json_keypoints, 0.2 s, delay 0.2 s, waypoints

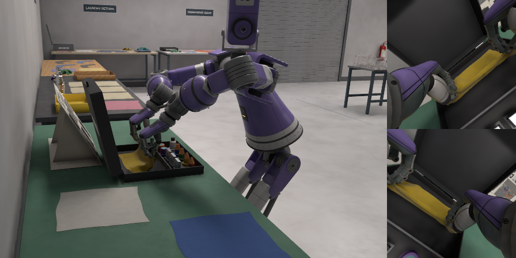R 516 -13 72, 1 0 -100, 100 8 1, 0, tips 17 40 123, 23 49 123, 8 47 126, -10 43 56. L 516 163 71, 1 0 -100, -99 12 -1, 0, tips 17 -37 123, 23 -52 124, 8 -46 125, -10 -43 56. Base. Camera 843 1492 556, -34 -90 -27, -94 34 3
{"right": {"points": [515.2, -13.2, 191.9, 506.3, -13.8, 71.8, 526.2, -12.2, 71.9], "thumb": [17.4, 39.8, 122.8], "index": [22.7, 49.4, 123.2], "middle": [7.6, 46.7, 125.6], "ring": [-10.0, 43.3, 56.0]}, "left": {"points": [514.7, 163.4, 190.9, 505.9, 164.0, 70.8, 525.8, 161.6, 71.0], "thumb": [17.2, -37.1, 123.0], "index": [22.5, -51.6, 123.7], "middle": [7.5, -46.3, 125.2], "ring": [-10.3, -42.9, 55.7]}, "base": [0.0, 0.0, 0.000]}

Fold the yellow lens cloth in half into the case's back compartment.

{"right": {"points": [546.4, -14.4, 221.9, 537.7, -14.8, 101.7, 558.1, -13.0, 102.0], "thumb": [16.5, 48.1, 119.6], "index": [22.3, 47.8, 122.6], "middle": [5.3, 39.9, 121.4], "ring": [-9.9, 43.3, 55.9]}, "left": {"points": [544.0, 162.4, 220.9, 537.6, 163.6, 100.6, 557.3, 160.1, 101.2], "thumb": [16.8, -47.4, 119.4], "index": [22.6, -50.7, 123.1], "middle": [5.2, -40.6, 121.4], "ring": [-10.2, -42.2, 57.2]}, "base": [-0.1, 0.0, 0.000]}
